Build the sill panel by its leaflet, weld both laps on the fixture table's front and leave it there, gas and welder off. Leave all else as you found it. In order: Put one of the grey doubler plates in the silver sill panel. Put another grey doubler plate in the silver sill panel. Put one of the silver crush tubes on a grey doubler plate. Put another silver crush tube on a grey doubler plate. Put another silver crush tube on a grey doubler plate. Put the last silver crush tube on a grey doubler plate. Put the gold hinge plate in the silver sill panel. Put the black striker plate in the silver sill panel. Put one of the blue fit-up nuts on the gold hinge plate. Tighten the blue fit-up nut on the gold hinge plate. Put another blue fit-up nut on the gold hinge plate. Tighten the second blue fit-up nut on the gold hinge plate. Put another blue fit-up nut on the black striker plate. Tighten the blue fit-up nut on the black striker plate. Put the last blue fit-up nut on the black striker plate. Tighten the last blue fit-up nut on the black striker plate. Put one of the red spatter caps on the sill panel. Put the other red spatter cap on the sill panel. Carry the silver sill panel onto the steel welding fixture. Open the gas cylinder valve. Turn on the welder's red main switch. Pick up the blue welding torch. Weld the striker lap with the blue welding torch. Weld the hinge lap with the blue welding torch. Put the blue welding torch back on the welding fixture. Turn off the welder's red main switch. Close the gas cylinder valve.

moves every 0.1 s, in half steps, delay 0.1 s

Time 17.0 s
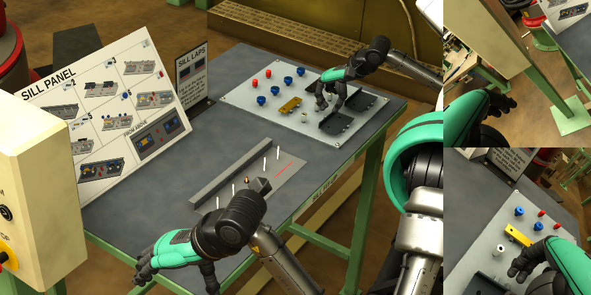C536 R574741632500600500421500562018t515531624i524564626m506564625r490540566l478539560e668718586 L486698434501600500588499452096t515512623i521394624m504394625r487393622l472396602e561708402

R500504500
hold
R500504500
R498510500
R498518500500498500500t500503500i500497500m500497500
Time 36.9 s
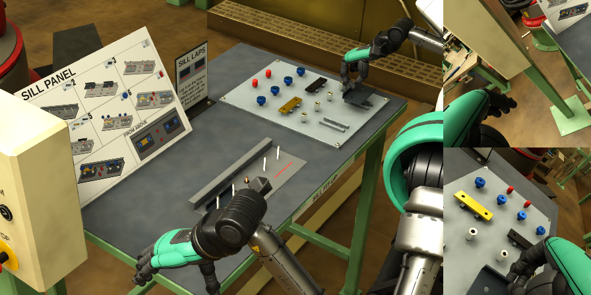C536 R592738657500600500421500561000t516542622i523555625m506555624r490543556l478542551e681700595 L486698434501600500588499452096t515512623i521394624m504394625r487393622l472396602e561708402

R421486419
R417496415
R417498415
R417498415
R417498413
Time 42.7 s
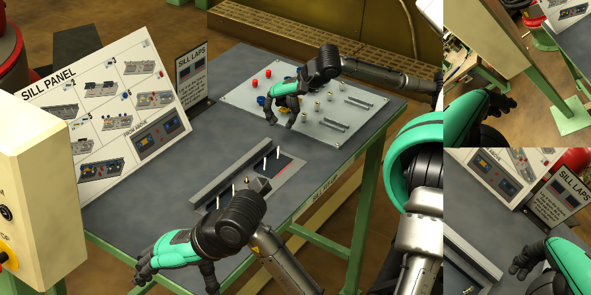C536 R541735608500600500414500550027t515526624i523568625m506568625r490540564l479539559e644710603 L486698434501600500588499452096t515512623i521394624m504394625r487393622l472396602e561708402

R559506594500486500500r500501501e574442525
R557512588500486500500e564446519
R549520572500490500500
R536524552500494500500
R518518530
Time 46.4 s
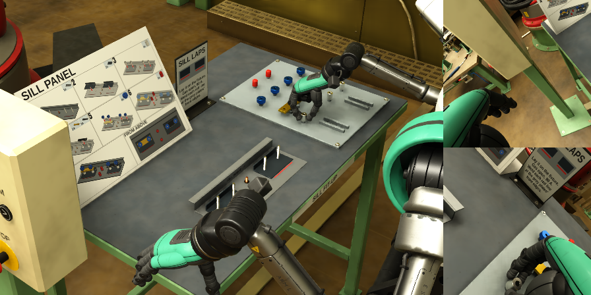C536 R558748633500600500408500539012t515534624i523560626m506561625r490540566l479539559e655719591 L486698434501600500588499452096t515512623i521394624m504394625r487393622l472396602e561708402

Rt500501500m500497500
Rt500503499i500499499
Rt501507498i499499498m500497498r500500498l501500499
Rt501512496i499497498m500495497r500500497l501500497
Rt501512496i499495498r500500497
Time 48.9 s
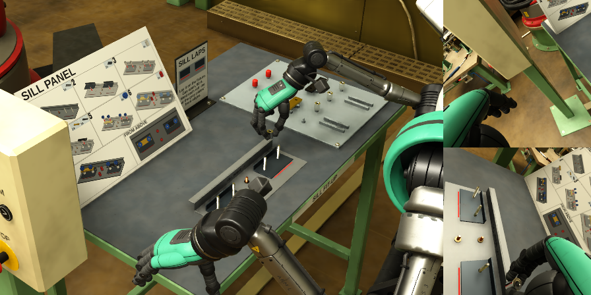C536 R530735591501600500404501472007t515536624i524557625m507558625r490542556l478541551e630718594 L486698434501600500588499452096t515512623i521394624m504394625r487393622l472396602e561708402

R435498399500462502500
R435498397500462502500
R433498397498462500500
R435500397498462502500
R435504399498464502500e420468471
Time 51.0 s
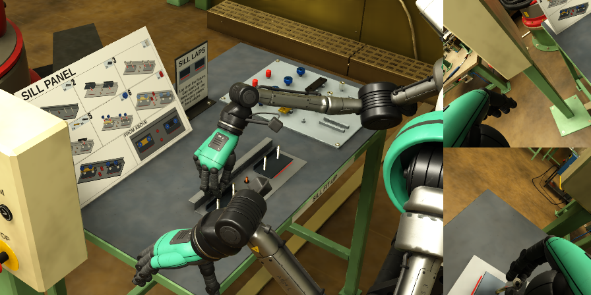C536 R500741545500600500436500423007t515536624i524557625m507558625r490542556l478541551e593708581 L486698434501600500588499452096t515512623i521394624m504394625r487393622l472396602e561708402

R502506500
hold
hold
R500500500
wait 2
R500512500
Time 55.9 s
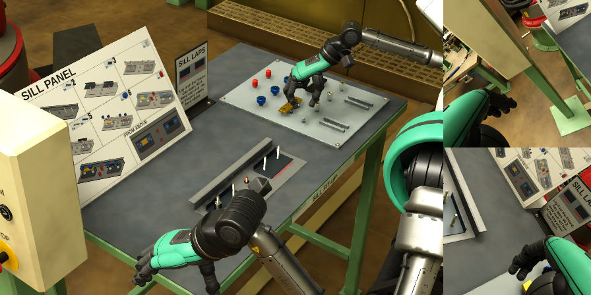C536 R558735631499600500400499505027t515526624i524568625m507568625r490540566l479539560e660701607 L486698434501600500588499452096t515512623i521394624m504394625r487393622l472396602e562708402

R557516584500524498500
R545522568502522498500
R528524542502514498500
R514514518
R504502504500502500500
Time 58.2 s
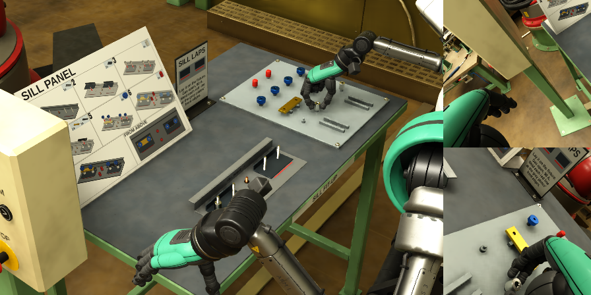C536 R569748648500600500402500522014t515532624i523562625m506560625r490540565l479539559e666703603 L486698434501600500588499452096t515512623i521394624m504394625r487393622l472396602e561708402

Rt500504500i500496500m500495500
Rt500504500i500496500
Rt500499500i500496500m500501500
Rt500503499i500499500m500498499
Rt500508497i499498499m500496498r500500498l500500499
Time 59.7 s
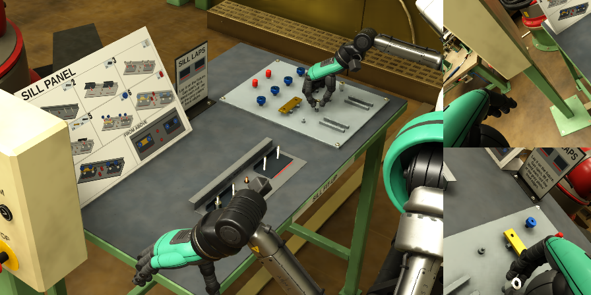C536 R569745647500600500402500521008t515535624i524558625m506557625r491540558l479540553e666702604 L486698434501600500588499452096t515512623i521394624m504394625r487393622l472396602e561708402

R468438452500466500500r499501499l500501499
R449460424500464500500
R437484405500466500500r499501499l500501499
R433494399500468500500r500501499
R433498397500468502500t500508498i499495498m500495498
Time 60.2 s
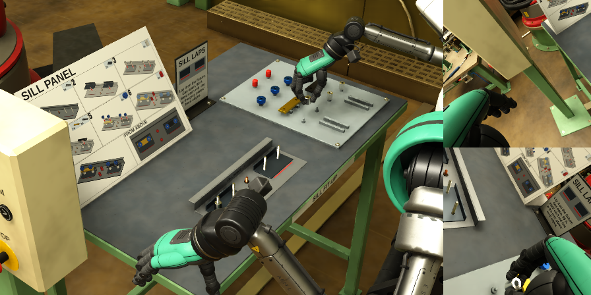C536 R556735629501600501400501491008t515535624i524558625m506557625r490542557l478542552e658700608 L486698434501600500588499452096t515512623i521394624m504394625r487393622l472396602e561708402

R433500397498468502500t500509497r500501499
R433500397498468502500t501511497i499495498m500494498
R433498399498468500500
R433498399500470500500
R433498399500470500500m499494497
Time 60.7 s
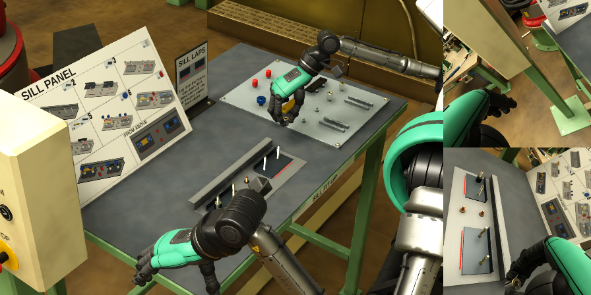C536 R541735606500600500406500466007t516535624i524558625m507557626r490543556l478542551e645705607 L486698434501600500588499452096t515512623i521394624m504394625r487393622l472396602e561708402

R433500397500468502500t500509498i499496499m499495498l500500499
R433498397498468502500t500507498
R435498399498468502500t500509498
R435498399500468500500t500510496i499495498m500495497
R435502399500468500500t500511496m500494497
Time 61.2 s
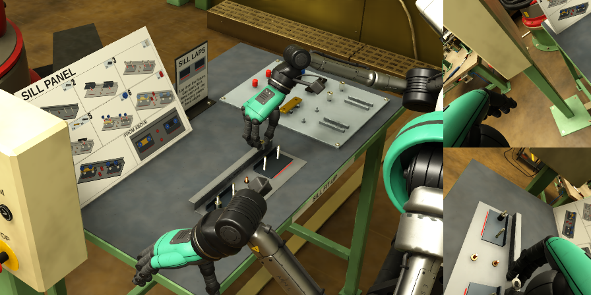C536 R524735580500600500419500442007t515535625i523558625m506557626r490543556l478542551e624710602 L486698434501600500588499452096t515512623i521394624m504394625r487393622l472396602e561708402

R433504399500470502500
R441512410500472502500
R453520428500478502500
R472520454500484500500
R488514480
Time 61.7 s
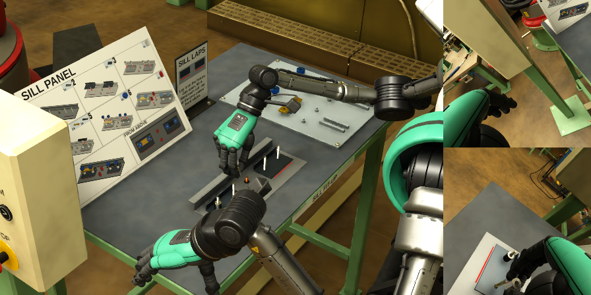C536 R510738558501600500435501424007t515535624i523558625m506557625r490543556l478542551e604709592 L486698434501600500588499452096t515512623i521394624m504394625r487393622l472396602e561708402

hold
Rt500507498i500497499m500496498
hold
R500500500l500500501
hold
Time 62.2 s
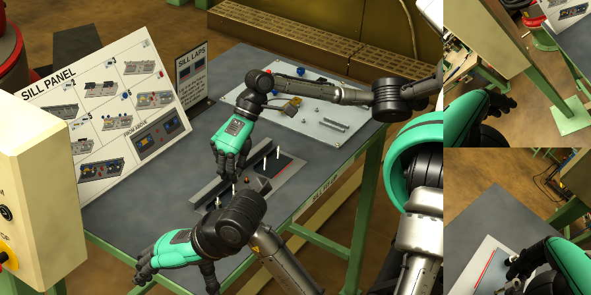C536 R509739557500600500436501423007t515535624i524558625m506557625r490543556l478542551e602709590 L486698434501600500588499452096t515512623i521394624m504394625r487393622l472396602e561708402

hold
R500504500
R498508500
R498512500
R500510500
R502510500
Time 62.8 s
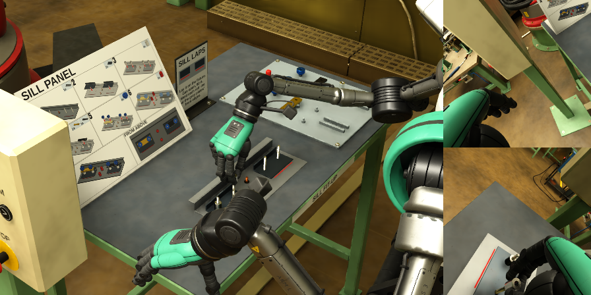C536 R509741557500600500436501423007t515535624i524558625m506557625r490543556l478542551e602709590 L486698434501600500588499452096t515512623i521394624m504394625r487393622l472396602e561708402

R502508500
R500504500
hold
hold
hold
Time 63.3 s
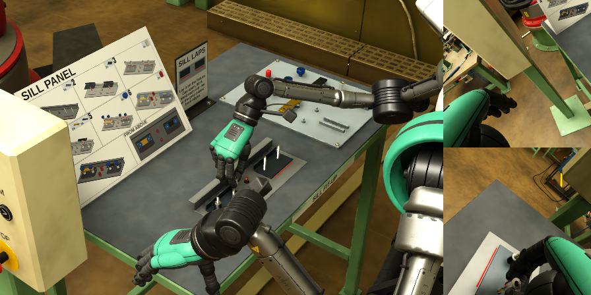C536 R509743557500600500436501423007t515535624i524558625m506557625r490543556l478542551e602710589 L486698434501600500588499452096t515512623i521394624m504394625r487393622l472396602e561708402

R500512500
R500524500
R502534500
R500532500
R500530500
R500522500500500502500
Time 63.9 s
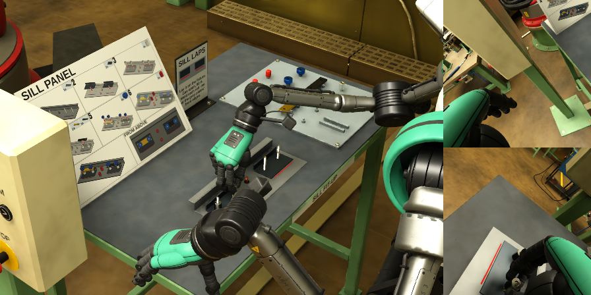C536 R509749557501600500436501423007t515535624i524558625m506557625r490543556l478542551e603712588 L486698434501600500588499452096t515512623i521394624m504394625r487393622l472396602e561708402

R500512500
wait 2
Rt500504499i499498499m500498499
Rt500499500i500499500m500499500
Ri500501500m500501500
Rt500499500i500502500m500502500
Rt500498500i500503500m500503500
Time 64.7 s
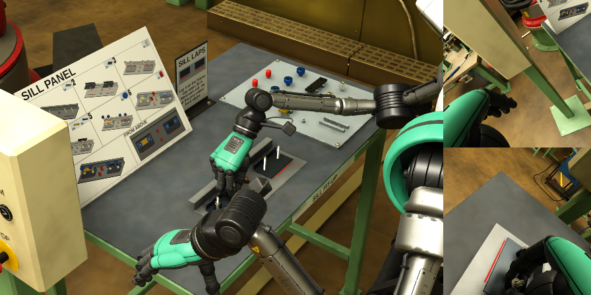C536 R509751557500600500436500423009t515533624i524558625m506557625r490543556l478542551e604712588 L486698434501600500588499452096t515512623i521394624m504394625r487393622l472396602e561708402

Rt500497500i500503500m500503500
Rt500494500i500506500m500507500r500499502l501498502
Rt500494500r500498506l500499502
Rr500500505l501498506
Rt500499500r500499503
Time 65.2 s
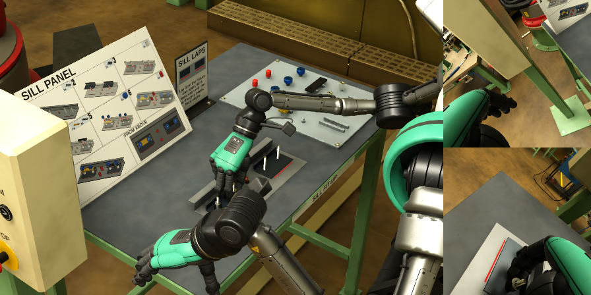C536 R509752557500600500436500423022t515528624i524565625m506565625r490541559l478540553e604712588 L486698434501600500588499452096t515512623i521394624m504394625r487393622l472396602e561708402

R502490500t500501500r500500502l501500503
R502474500500502500500r500500502l500500502
R502450504500506500500r500500502
R506428510500514500500r500500502l500500502
R520426530500522500500t500498500i500502500m500502500
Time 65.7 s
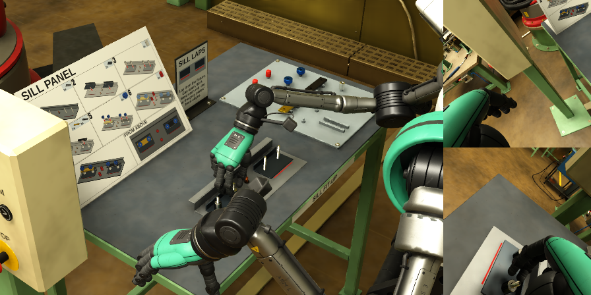C536 R509747557500600500435500424024t515527624i524566625m506566625r490541564l478539558e604711589 L486698434501600500588499452096t515512623i521394624m504394625r487393622l472396602e561708402

R540444560500526498500r500500502
R557470586498526498500r500499501
R565488597498526500500r500499501
R567498597500524500500
R567502597500524498500
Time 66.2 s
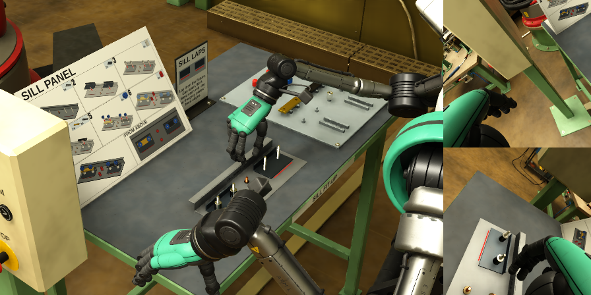C536 R519735572499600500420499440027t515526624i524568625m506568625r490540566l478539560e616711598 L486698434501600500588499452096t515512623i521394624m504394625r487393622l472396602e561708402

R567500599500522498500
R567500599500522498500
R567500599500522500500e578484521
R567502599500524498500e576482515
R567502599500524498500
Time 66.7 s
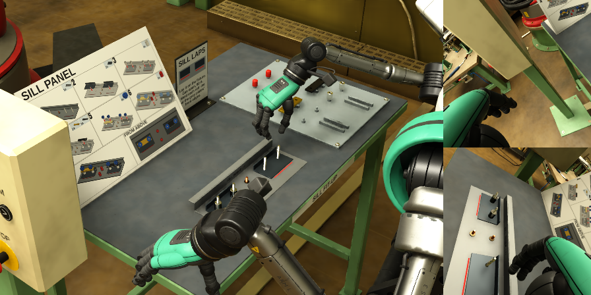C536 R536735597499600500410499457027t515526624i524568625m506568625r490540566l478539560e637708606 L486698434501600500588499452096t515512623i521394624m504394625r487393622l472396602e561708402

R567500597500524498500
R567500597500524500500
R567500599502524500500
R567500599502522498500
R567500599500522498500
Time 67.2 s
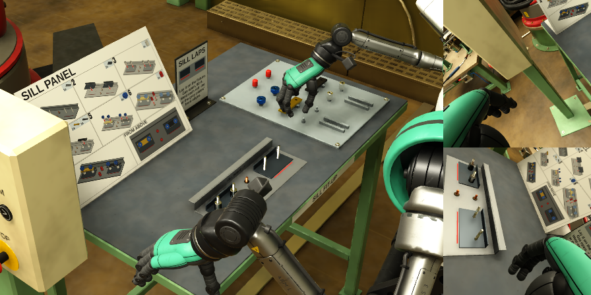C536 R553735622499600500403499477027t515526624i524568625m506568625r490540566l478539560e655701609 L486698434501600500588499452096t515512623i521394624m504394625r487393622l472396602e561708402

R567500597500524500500
R567502597500524500500
R567504597500524498500
R565508597500522498500
R559516586502522498500
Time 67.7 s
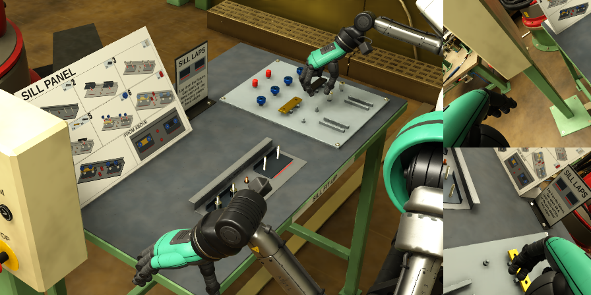C536 R570735646499600499400499497027t515526624i524568625m506568625r490540566l478539560e666696608 L486698434501600500588499452096t515512623i521394624m504394625r487393622l472396602e562708402

R547524566502518500500
R528522542500512498500
R512512520500506498500
hold
hold
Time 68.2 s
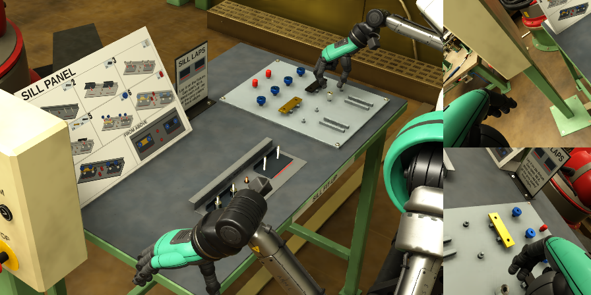C536 R580739661500600499400500510027t515526624i524568625m506568625r490540566l478539560e667696608 L486698434501600500588499452096t515512623i521394624m504394625r487393622l472396602e562708402

hold
hold
hold
R500514500
R500526502
R502532502
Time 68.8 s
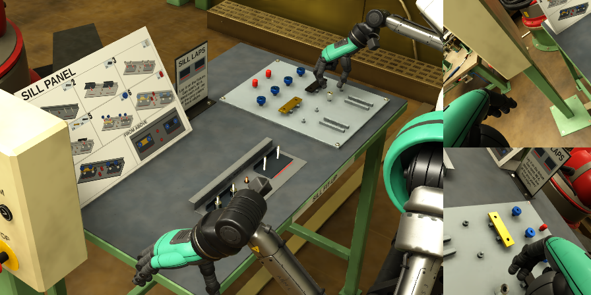C536 R580740661500600500400500510027t515526624i524568625m506568625r490540566l478539560e667696607 L486698434501600500588499452096t515512623i521394624m504394625r487393622l472396602e561708402

R502530502t500503500i500498500m500497500
R500528500t500502500i499500500m500499500
R498524500t500507499i499498500m500497499r500500499l501500499
R500516500t500502500i500497500m500498500r500500501l501500500
Rt500503499i500499500m500498500r500500499
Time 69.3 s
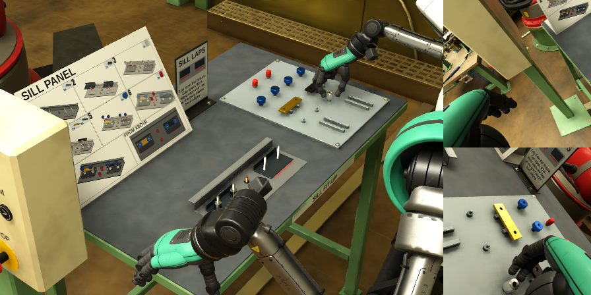C536 R580748662500600500400500510023t515529624i523567625m506566625r490540566l478539559e666698606 L486698434501600500588499452096t515512623i521394624m504394625r487393622l472396602e561708402

Rt500499500r500500501
Rt500501500i500499500r500500499
Rt500505499i500497499m500498499r500500498l500500498
Rt500502500i500497500m500496500r500500501l500499500
Rt500502501i500497501r500500501l500500501
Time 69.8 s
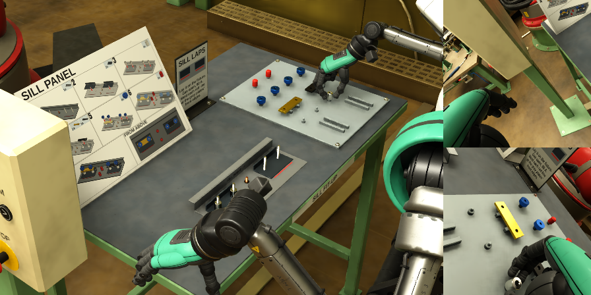C536 R580749662500600500400500510015t515533623i523563624m506563625r490540565l479539559e666699606 L486698434501600500588499452096t515512623i521394624m504394625r487393622l472396602e561708402

Rt500501501m500496501l500500501
Rt500503500i500496500m500496500
Rt500504500i500494500m500495500
Rt500499500i500494500m500501500
Rt500503499i500499499m500498499
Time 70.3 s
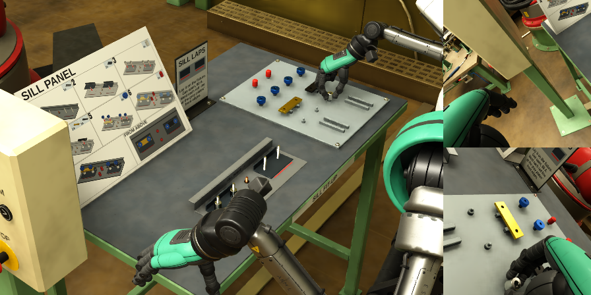C536 R580748662500600500400500510009t515534625i524559626m507558626r490540566l479539560e666699606 L486698434501600500588499452096t515512623i521394624m504394625r487393622l472396602e561708402

Rt501508497i499498498m500496498r500500498l500500498
Rt501509497r500500497l501500497
Ri499497499r500500497
Ri499496499r500500497l501501497
Rm499496498r500500497
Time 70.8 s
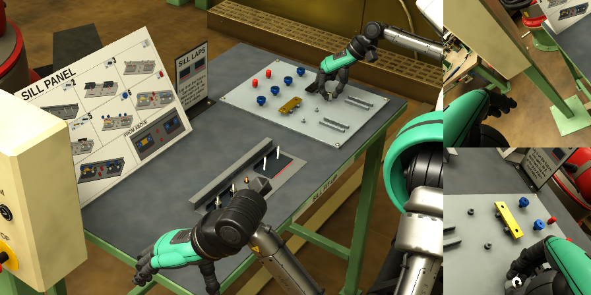C536 R580749662500600500400500510008t515536624i524559625m507558625r490540563l479539557e666699606 L486698434501600500588499452096t515512623i521394624m504394625r487393622l472396602e561708402

Rr500500497l500500498
Rr500500497l500500498
R500490500t501508498l500500498
R500472500r500501497l500501498
R494450492500492500500l500501498
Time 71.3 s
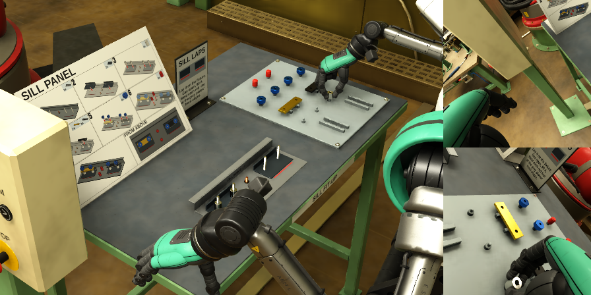C536 R580747662500600500400500510008t515536624i523559625m506557625r490540559l479540553e666699606 L486698434501600500588499452096t515512623i521394624m504394625r487393622l472396602e561708402

R486434478500478500500
R470438454500468502500t500507498r499501499l500501499
R453460426500466500500
R441484406500466500500t500508497i499495498m500495498r500502499
R437494401500466500500t501509497
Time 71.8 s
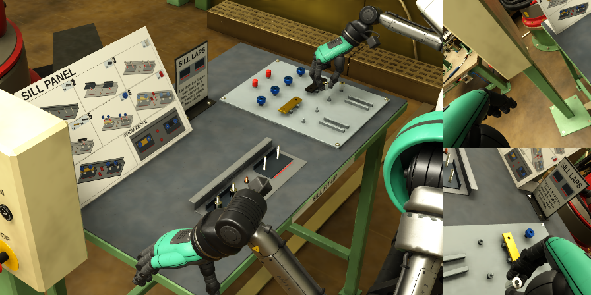C536 R573735651500600500401500489007t515536624i523559625m506557625r490541557l478542551e665695609 L486698434501600500588499452096t515512623i521394624m504394625r487393622l472396602e561708402

R435498399498468500500t501510497i499494498
R435498399498468500500
R435500399498468500500
R435500401500468502500
R435500399500468502500
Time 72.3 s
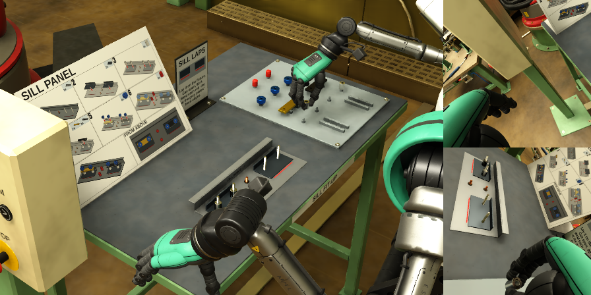C536 R557735625501600500408501461007t515536624i523558625m506557625r490543556l478542551e656699610 L486698434501600500588499452096t515512623i521394624m504394625r487393622l472396602e561708402

R437498399498468502500
R437498399498468500500
R435498401500468500500
R435502401500468502500
R437504401500468502500
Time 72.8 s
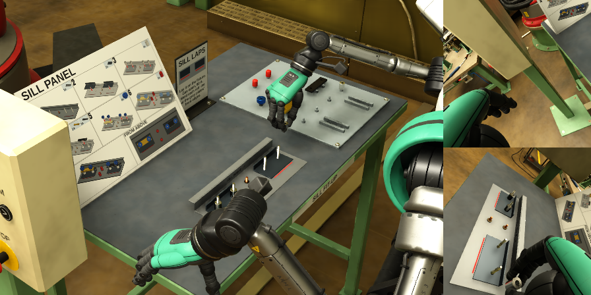C536 R540735600501600500422501437007t515536624i523558625m506557625r490543556l478542551e639705608 L486698434501600500588499452096t515512623i521394624m504394625r487393622l472396602e561708402

R445512412500472500500
R455520430500478500500
R472522456498486502500
R488514480498494502500
R500506496
